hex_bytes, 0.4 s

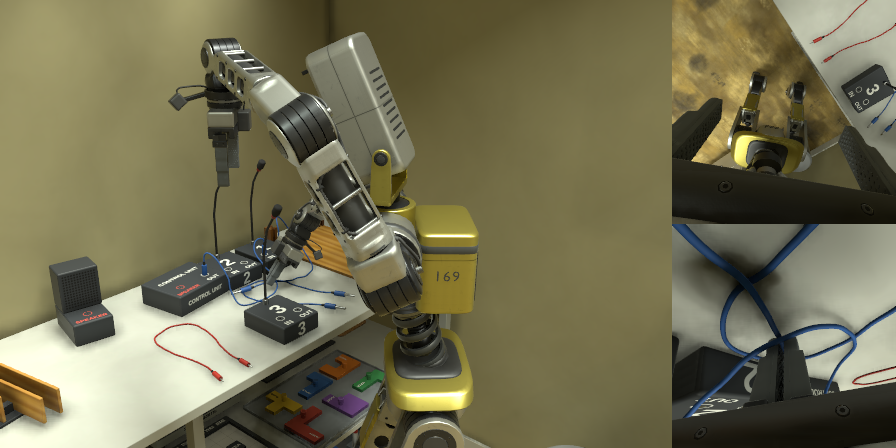R -193 862 1818, -53 82 -23, 39 0 -92, 3. L -201 366 1250, 0 100 0, 2 0 100, 110. Base. Camera 1688, 0 35 94, 100 0 0

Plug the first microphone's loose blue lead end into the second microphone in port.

8EA8197AD8427FC859FFF800800800800800800000800800800
